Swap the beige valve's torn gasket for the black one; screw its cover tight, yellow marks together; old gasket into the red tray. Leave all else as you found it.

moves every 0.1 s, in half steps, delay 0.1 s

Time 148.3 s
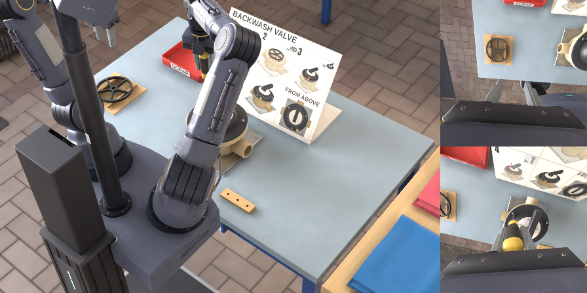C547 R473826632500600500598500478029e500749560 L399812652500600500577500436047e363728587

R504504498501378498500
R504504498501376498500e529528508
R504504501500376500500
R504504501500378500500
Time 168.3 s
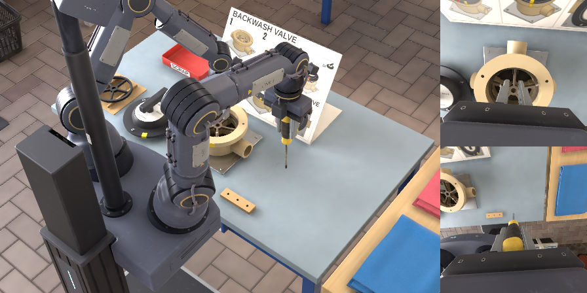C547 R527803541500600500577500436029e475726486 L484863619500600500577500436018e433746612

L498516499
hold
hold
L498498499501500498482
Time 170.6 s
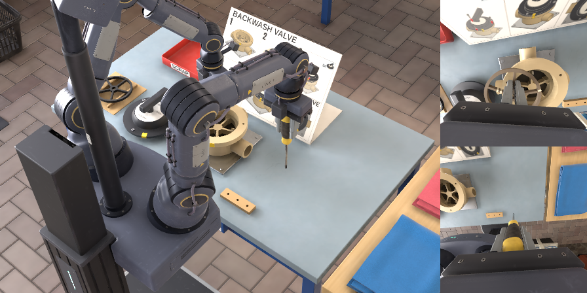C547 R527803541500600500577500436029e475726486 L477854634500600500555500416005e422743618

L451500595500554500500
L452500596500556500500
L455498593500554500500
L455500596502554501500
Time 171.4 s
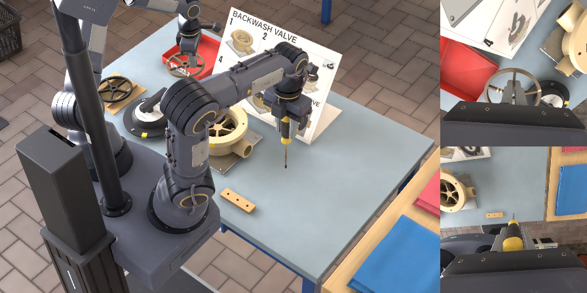C547 R527803541500600500577500436029e475726486 L460855674500600499479499402005e405753636

L504518590503548500500
L508520587501548498500
L508520587500548500500
L507518582500544500500
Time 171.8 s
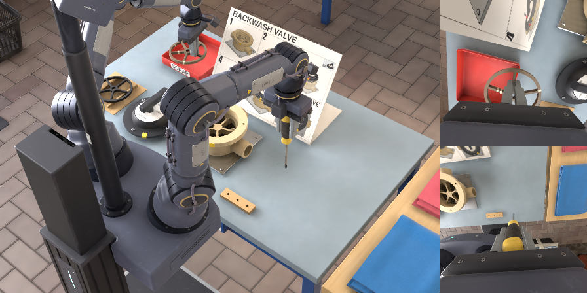C547 R527803541500600500577500436029e475726486 L461860693500600499447499415005e407767645

L508516575503540500500
L506512554503530500500
L501506533501520498500
L499500514
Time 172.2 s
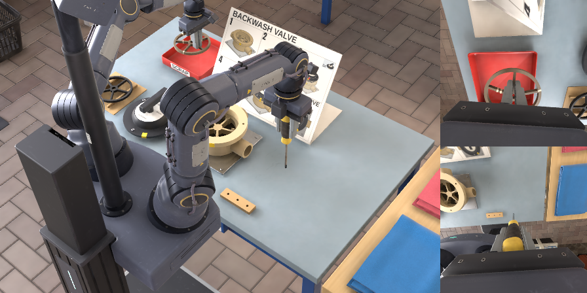C547 R527803541500600500577500436029e474726486 L462863706499600499428499431005e413782650

hold
L501498498502500501500
hold
hold
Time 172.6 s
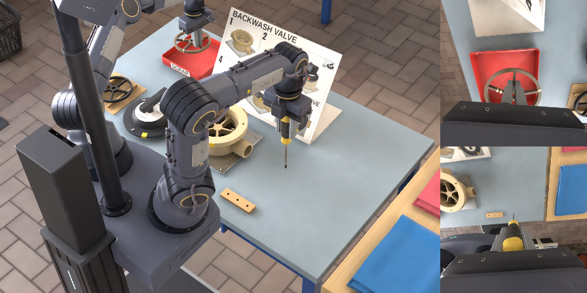C547 R527803541500600500577500436029e474726486 L462863709500600500425500434005e414784650

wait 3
L498498496
hold
L500498497
hold
hold
L498508496498508499500
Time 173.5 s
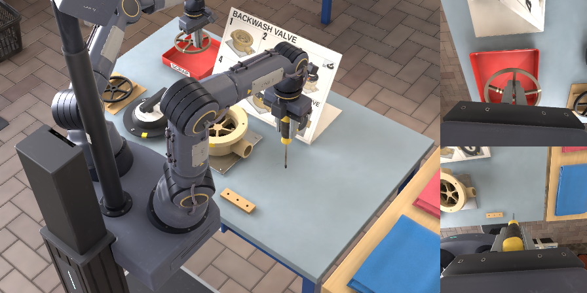C547 R527803541500600500577500436029e474726486 L462863708499600500425500433005e414784650

L498522496498516499500
L499542494500524500500
L500556493501528498500
L499564494501522498500
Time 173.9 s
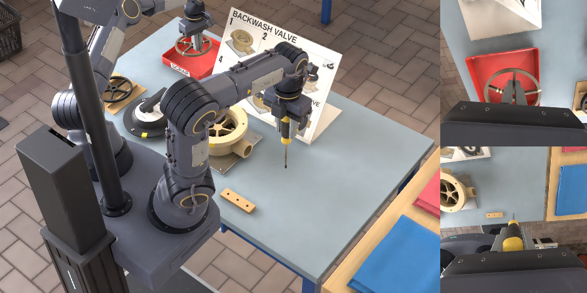C547 R527803541500600500577500436029e474726486 L462868708500600499419499442005e414786651

L498564496500512500500
L498554499
L498540499
L498524499
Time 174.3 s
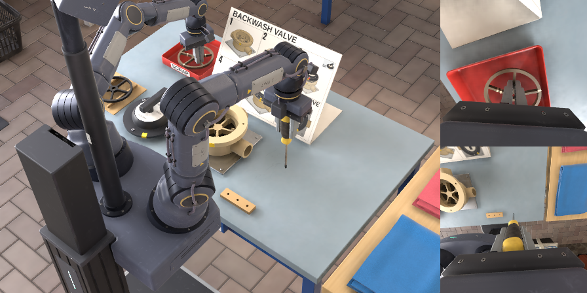C547 R527803541500600500577500436029e474726486 L462881707500600499413499451005e415794652

L498510499
hold
L500502497
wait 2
L498498499
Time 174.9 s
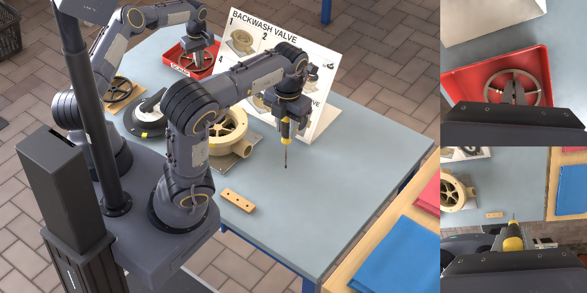C547 R527803541500600500577500436029e475726486 L462885707500600499413500451005e415796653

hold
hold
hold
L498498499500500500514
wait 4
L500498497
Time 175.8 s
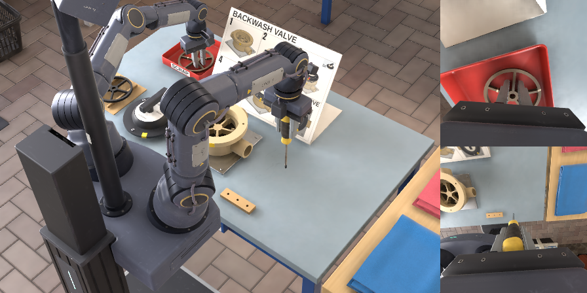C547 R527803541500600500577500436029e474726486 L462885708500600499413500451019e415796653

L500496497
L500486497
L500470497
L497450498
L490436493500498500500
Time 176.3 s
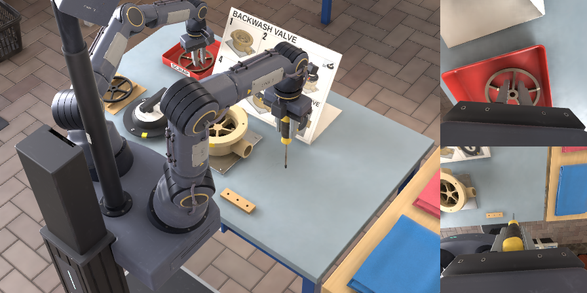C547 R527803541500600500577500436029e474726486 L462882707500600499413500451019e415794652

L475438487500494500500
L453450476498488499500
L430470464498480499500
L414484455500474500500
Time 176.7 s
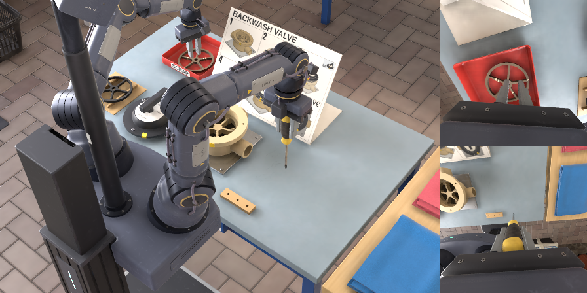C547 R527803541500600500577500436029e474726486 L457870705500600499415500447019e408782651

L406492452500472500500
L403494449500472500500
L402496448500472500500
L406496449500474500500
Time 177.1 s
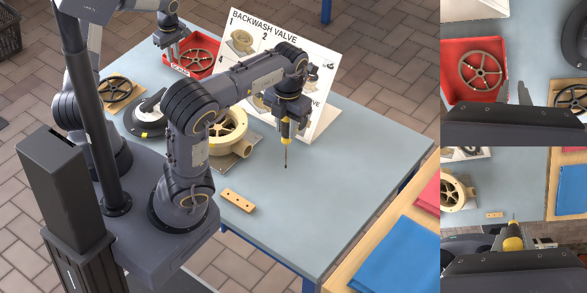C547 R527803541500600500577500436029e475726486 L438868695501600500427500431019e393766647

L404496448499472502500
L404496448499472502500
L405494451500472500500
L405494451500472500500
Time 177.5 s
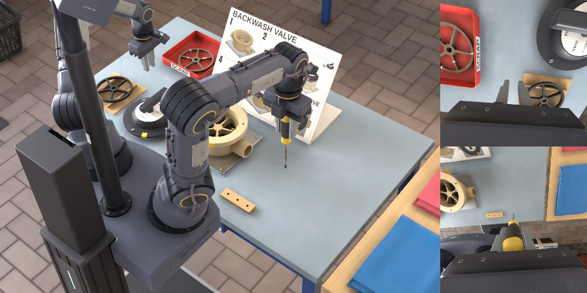C547 R527803541500600500577500436029e475726486 L419868685500600500443500418019e382756640

L414496455498476499500
L427498462498480499500
L448498472499486502500
L469498482499490502500
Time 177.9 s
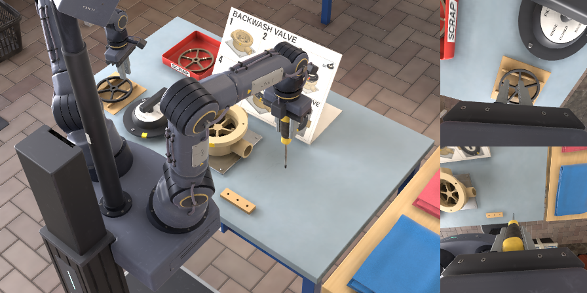C547 R527803541500600500577500436029e475726486 L400867675501600500459501409019e373749632

L487498491
L495498496
hold
hold
hold
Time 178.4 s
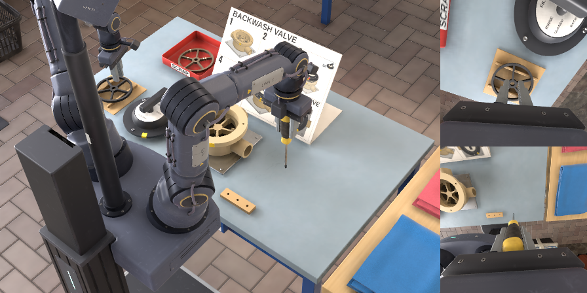C547 R527803541500600500577500436029e475726486 L396867673500600500463500407019e371747630

hold
hold
L500498497
hold
L501498498
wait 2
L500504497
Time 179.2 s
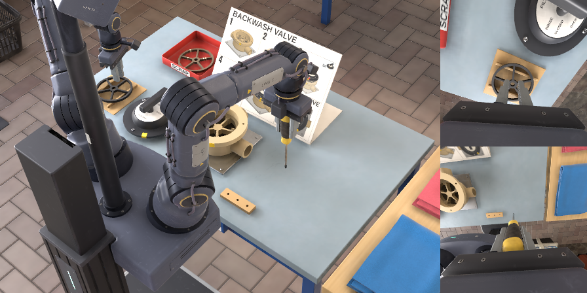C547 R527803541500600500577500436029e475726486 L396867673500600500463500407019e372748630

L497512498
L497526498
L497536500
L497542500502500501500
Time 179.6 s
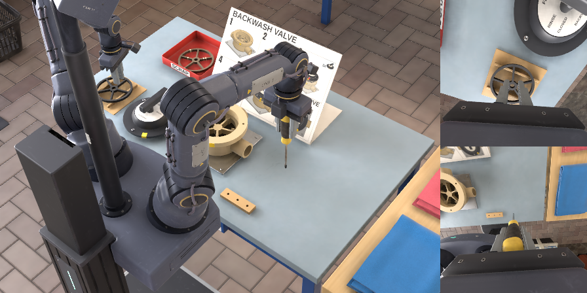C547 R527803541500600500577500436029e475726486 L396871673500600499463500407019e372749632

L497546500
L500540497
L500532497
L500518497
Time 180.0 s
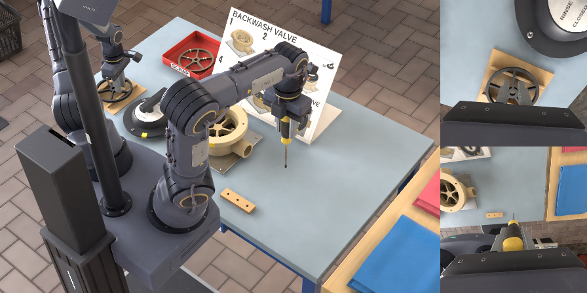C547 R527803541500600500577500436029e475726486 L396879673500600500463500407019e374755637

L498508499
hold
hold
L500500497500500500482
hold
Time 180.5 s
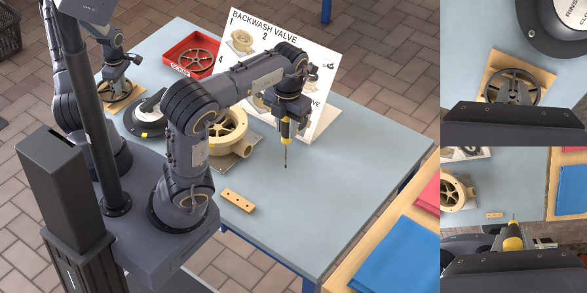C547 R527803541500600500577500436029e475726486 L396882673500600500463500407019e374756639

hold
hold
hold
hold
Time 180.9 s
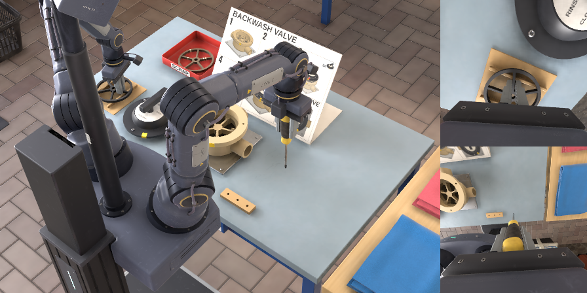C547 R527803541500600500577500436029e475726486 L396882673500600500463500407007e374757639

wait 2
L501492498
L501482498
L500462500
L498444499
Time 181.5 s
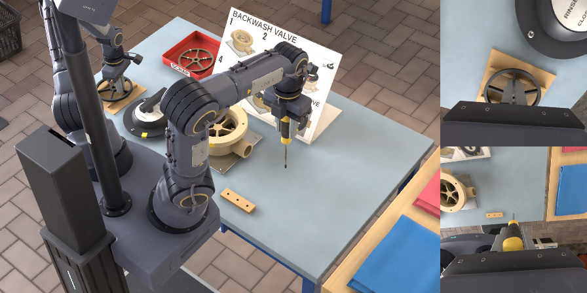C547 R527803541500600500577500436029e475726486 L396881673500600500463500407005e374756638

L500426497
L504414495500498500500
L514418488500492500500
L530436480500488500500
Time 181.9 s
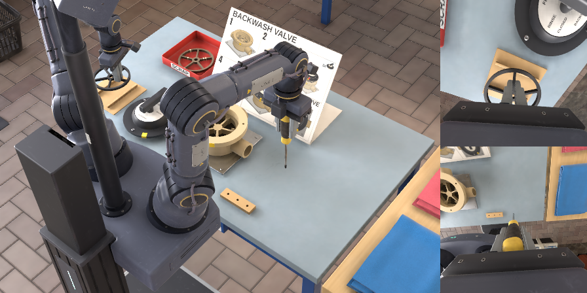C547 R527803541500600500577500436029e475726486 L396866673500600500463500407005e372747630

L552458466500480500500
L570478455500472500500
L584488445500466500500
L588494443500464500500
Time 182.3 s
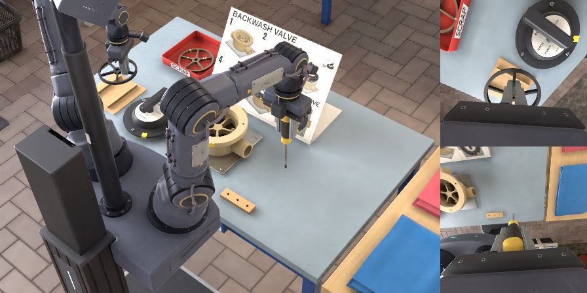C547 R527803541500600500577500436029e475726486 L406857667500600501477500403005e375741623

L590496441500462500500
L591496443498462499500
L590496441500462497500e546498501
L590496441501462498500e549500501
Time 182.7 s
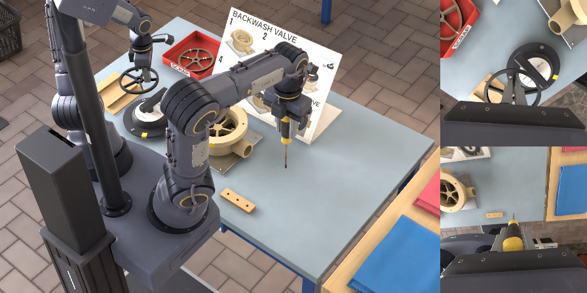C547 R527803541500600500577500436029e475726486 L424856656499600501501501400005e385739623

L591496440500462500500
L590496441500464500500
L588496443498464499500
L590496441498462499500
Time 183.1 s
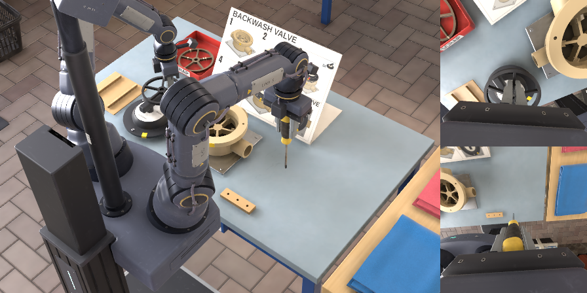C547 R527803541500600500577500436029e475726486 L443855644499600500528501404005e397739622

L590496441500462500500
L591496443501462498500
L588496443501464498500
L590498441498464499500
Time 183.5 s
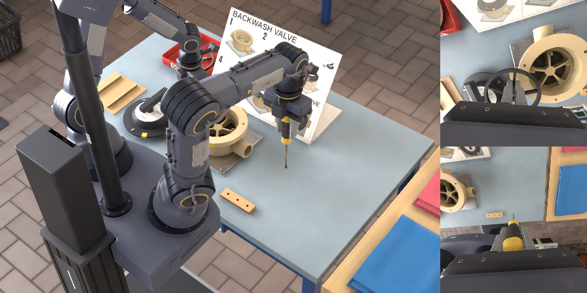C547 R527803541500600500577500436029e475726486 L462855632499600500553501415005e412740619

L576502449498468499500
L565510458501472498500
L542518473501482498500
L522524484500490500500
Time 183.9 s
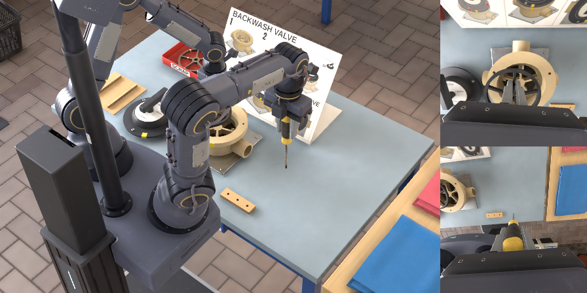C547 R527803541500600500577500436029e475726486 L482855621499600500574501432005e426742613

L507520493
L501514498
hold
hold
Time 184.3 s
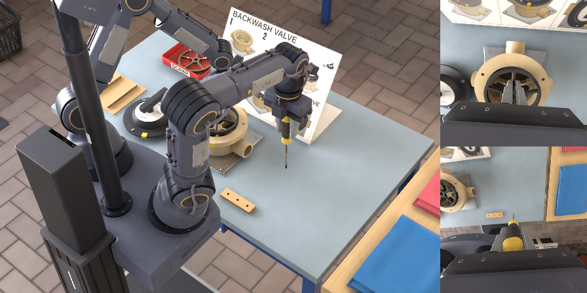C547 R527803541500600500577500436029e475726486 L485860618499600500577501436005e431745612

hold
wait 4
L496498502
hold
hold
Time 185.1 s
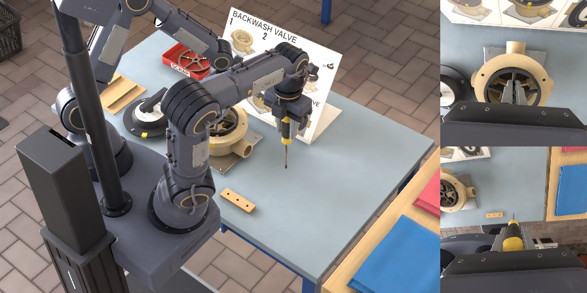C547 R527803541500600500577500436029e475726486 L485860619499600500577501436005e431745612

hold
L498500499
L497504498
L497508498500498500500
L498510499
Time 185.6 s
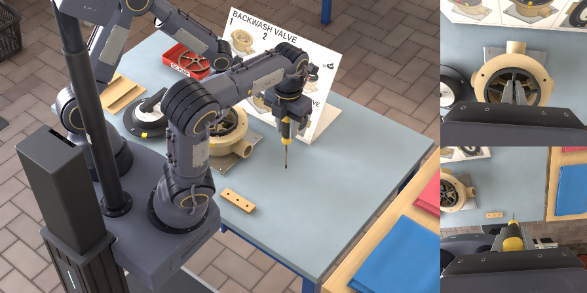C547 R527803541500600500577500436029e475726486 L485861619499600500577501436005e431745613

L498510499
L497510500
L496510499
L497512500
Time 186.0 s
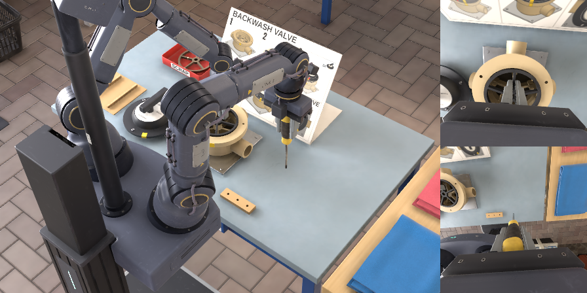C547 R527803541500600500577500436029e475726486 L485863619499600500577501436005e433746613

L498510499
L498510499
L498510499
L498510499
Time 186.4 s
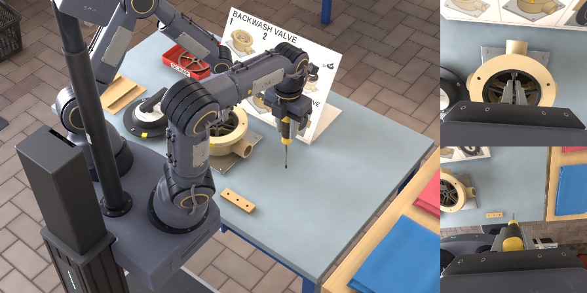C547 R527803541500600500577500436029e475726486 L485866619499600500577501436005e434747613

L497510500
L497510500
L498510499
L498510499
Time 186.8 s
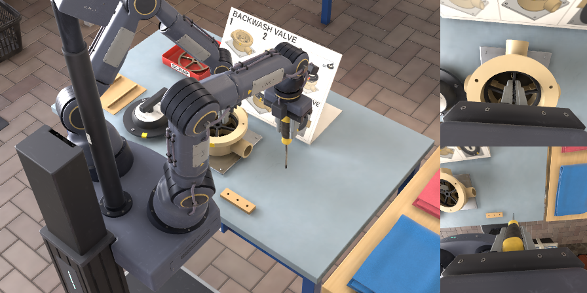C547 R527803541500600500577500436029e475726486 L485868619499600500577501436005e436749613

L498498499
hold
hold
hold
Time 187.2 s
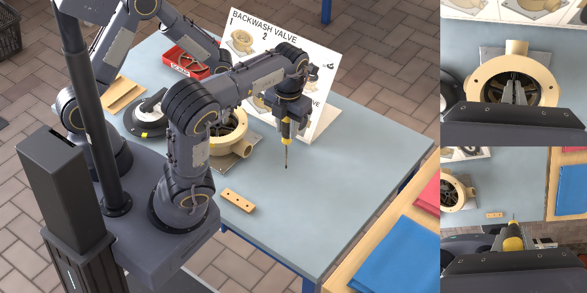C547 R528803541500600500577500436029e475726486 L485868619499600500577501436005e436749613

hold
hold
L497498500500500500511
hold
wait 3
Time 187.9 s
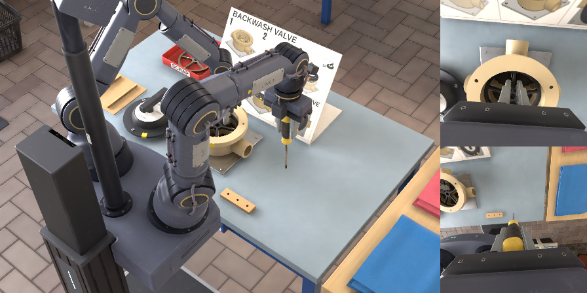C547 R527803541500600500577500436029e475726486 L485868619499600500577501436012e436749613

L498494499
L498486499
L498466499
L494450501500500497531
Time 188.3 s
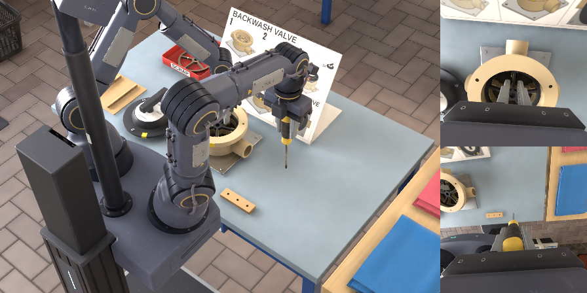C547 R527803541500600500577500436029e475726486 L485867619499600500577501436016e435748613

L479442505
L461448513500500500500
L438462524
L416480531
